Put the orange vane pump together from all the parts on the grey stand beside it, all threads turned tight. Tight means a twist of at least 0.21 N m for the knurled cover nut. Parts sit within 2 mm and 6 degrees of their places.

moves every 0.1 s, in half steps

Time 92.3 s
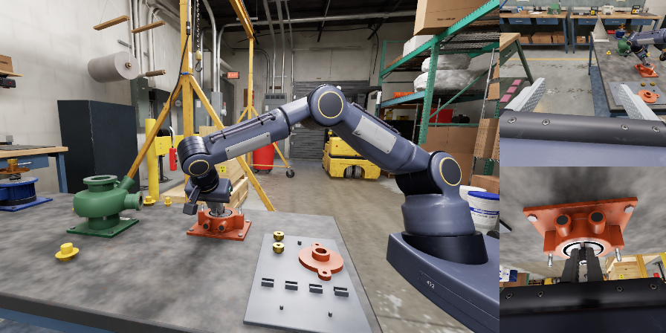C511 R479563415513576563402500520010e543491393 L599488265405524522524507597110e682457323

R503512501
R503506501
R502502499
hold
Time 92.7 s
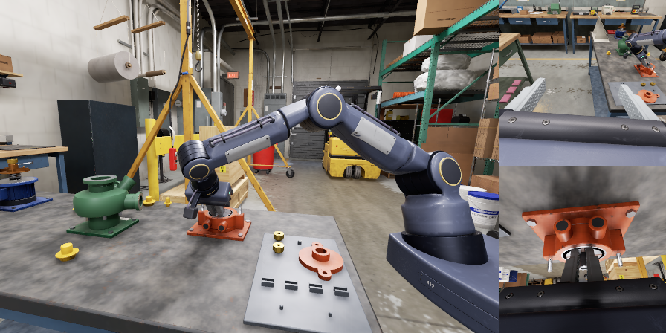C511 R479565415513576563402500520010e542491393 L599488265405524522524507597110e682457323

R502498499500500500490
hold
R501498502
hold
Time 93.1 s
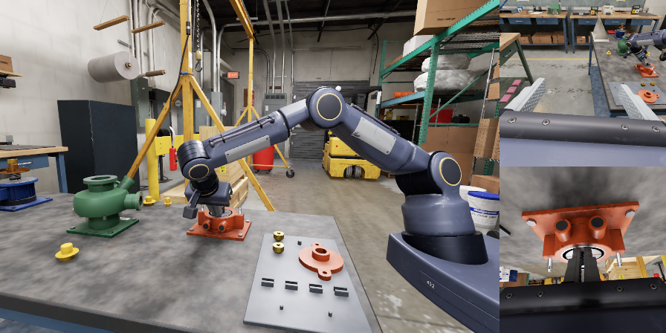C511 R479565415513576563402500520000e542491393 L599488265405524522524507597110e682457323

hold
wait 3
R503500505
R504500507
R503500510
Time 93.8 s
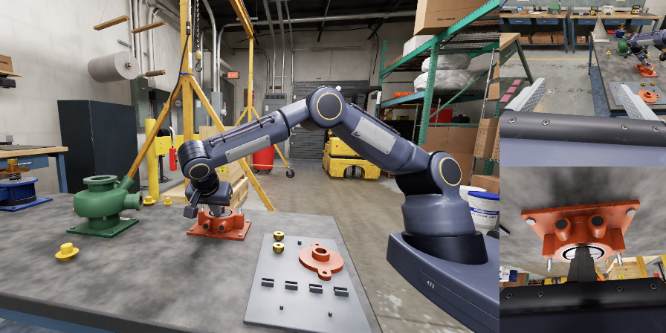C511 R479565416513576563402500520000e542491393 L599488265405524522524507597110e682457323

R503500510
R504500507
hold
hold
R503494501
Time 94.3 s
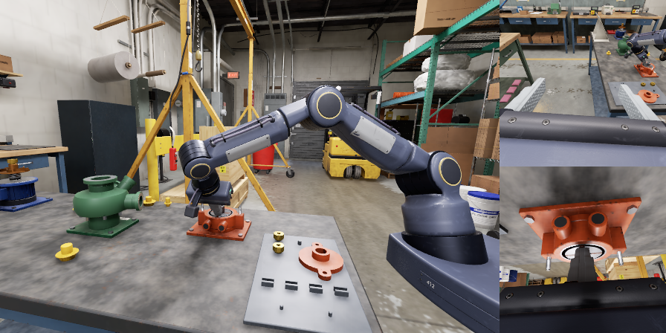C511 R479565417513576563402500520000e543491394 L599488265405524522524507597110e682457323

R503488501500500500514
R502484499
R501484497
R501488497
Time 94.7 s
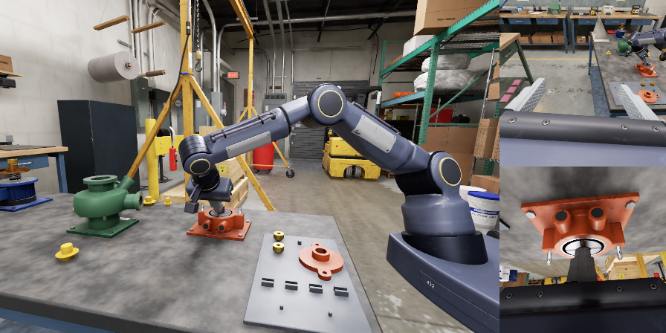C511 R479562416513576563402500520005e543490394 L599488265405524522524507597110e682457323

hold
hold
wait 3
R506472499498502501500
R517450493492504502540
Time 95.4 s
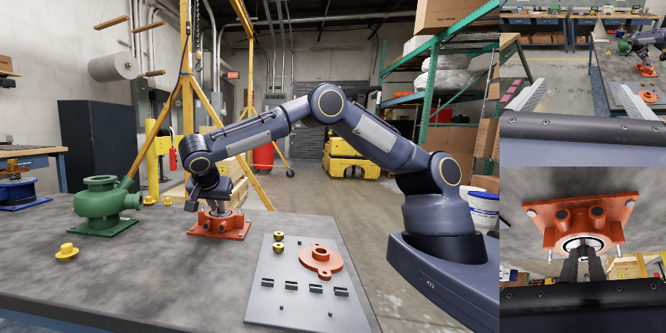C511 R479560416514577563402500521014e544489394 L598488265405524522524507597110e682457323

R548456472479510508540
R583482452467516510540
R598498441459518512540e572416556
R602504436458520515534e576424560
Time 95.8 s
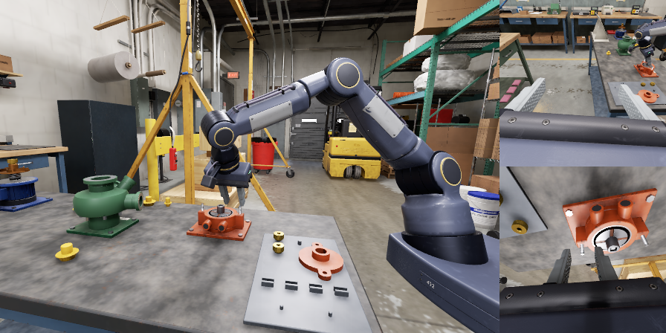C511 R494555407513589543405499530042e556472402 L599488265405524522524507597110e682457323

R602508436457522518500
R603508434458522520500
R601510435458522520500
R597508437459520521500
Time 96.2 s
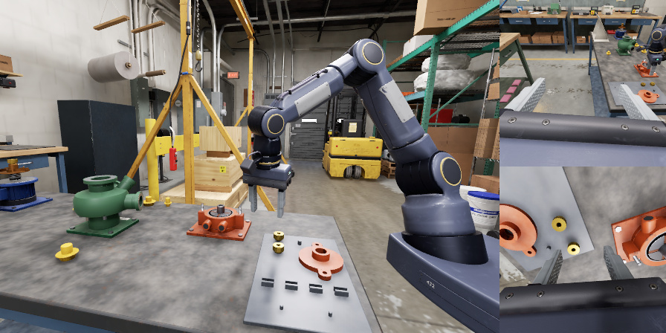C511 R515557393503599513411497545061e575459413 L599488265405524522524507597110e682457323

R596508438459520521500
R597508437459522521500
R591512442462520522500
R583520447465518520500
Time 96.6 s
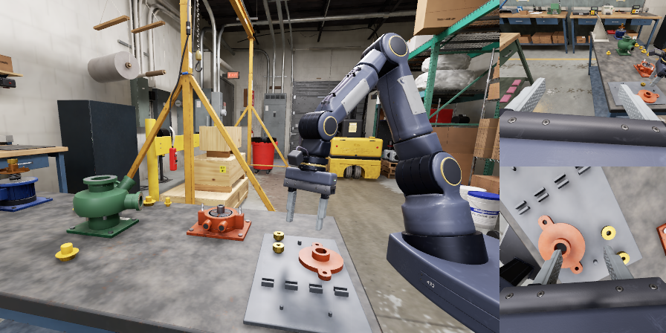C511 R536559380486598485420498559061e595452422 L599488265405524522524507597110e682457323

R552534465477510511500
R523542484489504504500
R507530496
hold
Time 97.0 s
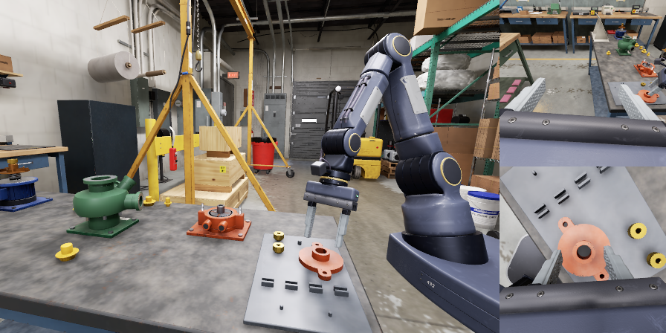C511 R543566375480595475423500563061e595452422 L599488265405524522524507597110e682457323

R502500499500500500500
hold
R500500500
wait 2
R501500502
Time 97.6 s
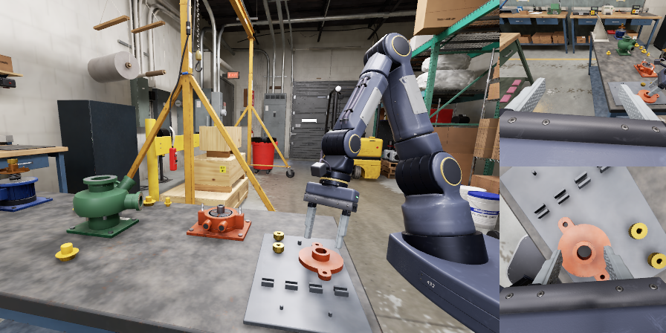C511 R543567375480595475423500563061e595452422 L599488265405524522524507597110e682457323

R499500503
hold
hold
hold
